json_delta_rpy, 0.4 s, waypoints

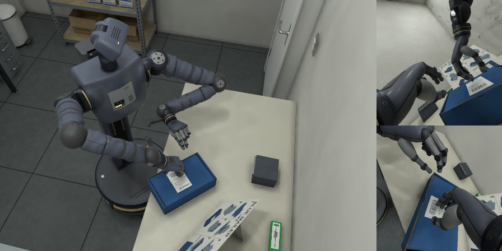R 485 2 121, -3 -10 -99, 28 95 -11, 30, tips 15 25 124, 21 69 125, 4 69 125, -12 70 122, -27 71 109. L 432 113 156, 84 -10 -53, -52 6 -85, 23, tips 15 -28 125, 23 -66 125, 7 -65 125, -10 -40 66, -22 -39 60. Base. Camera 1076 -374 1437, -46 37 -81, 61 79 1

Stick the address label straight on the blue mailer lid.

{"right": {"position": {"x": -2.0, "y": -21.0, "z": 23.0}, "rotation": {"roll": 0.3, "pitch": -0.2, "yaw": 0.0}, "grip": 0.40, "thumb": {"thumb_x": 0.0, "thumb_y": -6.5, "thumb_z": 0.0}, "index": {"index_x": 0.0, "index_y": 7.0, "index_z": 0.0}, "middle": {"middle_x": 0.0, "middle_y": 6.5, "middle_z": 0.0}, "ring": {"ring_x": 0.0, "ring_y": 7.0, "ring_z": 0.0}, "little": {"little_x": 0.0, "little_y": 7.0, "little_z": 0.0}}, "left": {"position": {"x": 18.6, "y": 23.8, "z": -0.1}, "rotation": {"roll": 0.8, "pitch": 3.2, "yaw": -1.5}, "grip": 0.31, "thumb": {"thumb_x": 0.0, "thumb_y": 5.5, "thumb_z": -1.0}, "index": {"index_x": 0.0, "index_y": -6.0, "index_z": 0.0}, "middle": {"middle_x": 0.0, "middle_y": -6.5, "middle_z": 0.0}, "ring": {"ring_x": -0.1, "ring_y": -0.2, "ring_z": -0.7}, "little": {"little_x": 0.2, "little_y": 0.0, "little_z": 0.1}}}
